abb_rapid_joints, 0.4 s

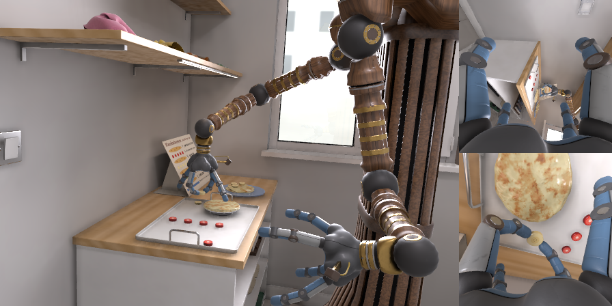R joints 32 69 -111 92 66 -71 5, 632 -83 84, 1 0 -100, 45 89 1, 29, tips 0 -25 162, 135 0 167, 0 24 162, -134 0 167. L joints 25 -14 64 96 88 -107 131, 239 561 142, 92 -31 -25, 39 62 67, 195, tips 0 110 179, 110 0 179, 0 -110 179, -110 0 179. Torso joints 518. Base. Camera 213 1417 512, 20 -97 -16, -98 -21 5
T_ROB_R: MoveAbsJ [32.3,68.6,-111.4,92.3,65.9,-70.6,5.0], vmax, fine, tool0;
T_ROB_R: g_MoveTo 29.0;
T_ROB_R: Set_thumb [0.0,-24.8,162.4];
T_ROB_R: Set_index [134.7,0.1,166.7];
T_ROB_R: Set_middle [-0.1,23.8,162.2];
T_ROB_R: Set_ring [-134.0,0.0,167.0];
T_ROB_L: MoveAbsJ [25.4,-14.4,64.2,95.9,87.7,-106.7,130.7], vmax, fine, tool0;
T_ROB_L: g_MoveTo 195.4;
T_ROB_L: Set_thumb [0.0,109.7,178.9];
T_ROB_L: Set_index [109.7,0.0,178.9];
T_ROB_L: Set_middle [-0.4,-110.0,178.8];
T_ROB_L: Set_ring [-109.8,0.0,178.8];
Set_torso [518.1];
Set_base [0.0,0.0,0.0];

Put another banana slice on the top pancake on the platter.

T_ROB_R: MoveAbsJ [44.5,70.8,-116.3,100.1,64.6,-69.2,1.9], vmax, fine, tool0;
T_ROB_R: g_MoveTo 26.2;
T_ROB_R: Set_thumb [0.0,-23.7,161.8];
T_ROB_R: Set_index [134.9,0.1,166.5];
T_ROB_R: Set_middle [0.0,22.7,160.9];
T_ROB_R: Set_ring [-134.5,0.0,166.8];
T_ROB_L: MoveAbsJ [25.4,-14.5,64.1,96.0,87.7,-106.6,130.8], vmax, fine, tool0;
T_ROB_L: Set_middle [0.0,-109.8,178.8];
Set_base [0.1,0.0,0.0];
